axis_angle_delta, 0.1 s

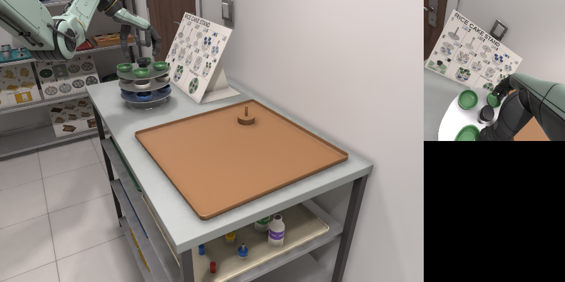R 678 357 202, 0 0 -100, 85 -53 0, 81, tips 19 6 149, 30 108 150, 8 105 150, -13 48 80. Base. Camera -34 -709 562, 61 61 -51, 69 -72 -3

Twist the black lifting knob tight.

position: 0.0 0.0 0.0; rotation: 0.00 0.00 1.00 10.5; gripper: 6.3; thumb: 0.0 1.1 0.0; index: 0.0 -1.0 0.0; middle: 0.0 -1.1 0.0; ring: 0.0 0.0 0.0
base: 0.0 0.0 0.0
